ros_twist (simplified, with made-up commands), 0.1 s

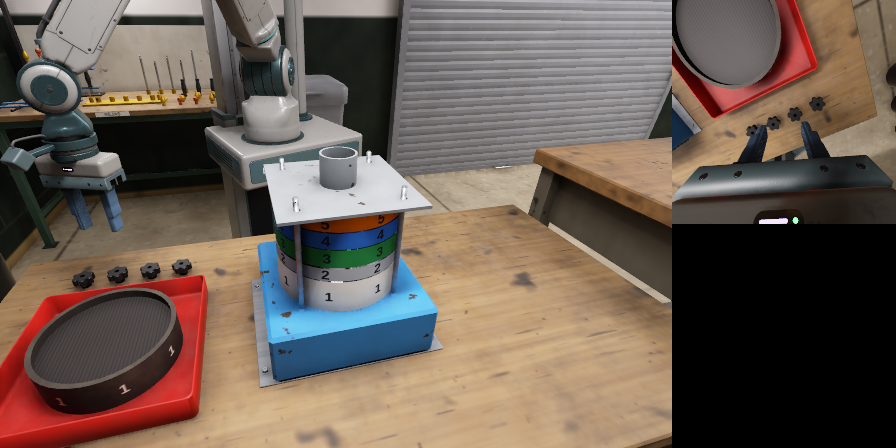R 265 -425 150, 0 -1 -100, -64 -77 0, 48. Base. Camera 943 -386 461, -72 48 -50, 55 83 1

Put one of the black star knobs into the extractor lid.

twist: {linear: {x: -0.129, y: -0.145, z: -0.178}, angular: {x: -0.01, y: 0.02, z: -1.13}}
gripper: {position: 0.048}
cmd_vel: {linear: {x: 0.000, y: 0.000}, angular: {z: 0.00}}
